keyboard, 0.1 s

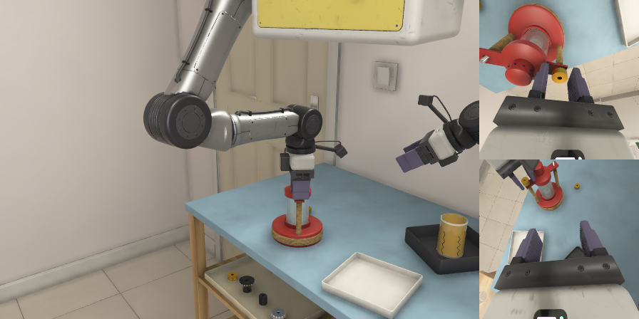R 380 360 1004, -70 58 42, 51 0 86, 66. L 134 447 1031, 0 100 0, 0 0 -100, 35. Base. Camera 598, -1 33 94, 100 3 0

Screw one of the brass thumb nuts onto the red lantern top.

L> x8
